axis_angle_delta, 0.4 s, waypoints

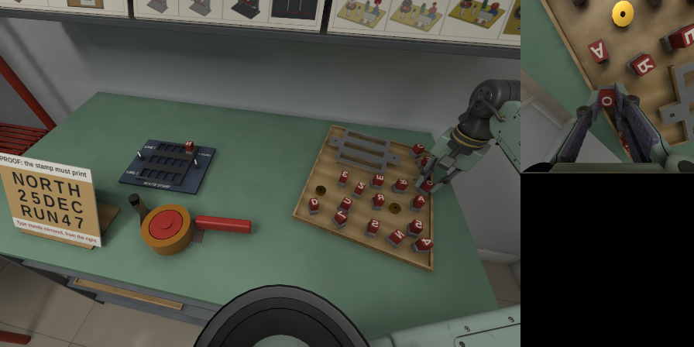R 704 -335 848, 0 0 -100, 61 79 0, 21. Base. Head 12 49. Camera 232 16 1340, 64 14 -76, 21 -98 0

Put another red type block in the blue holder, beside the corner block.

position: 0.0 1.5 5.7; rotation: -0.01 -0.09 -1.00 1.0; gripper: 1.5
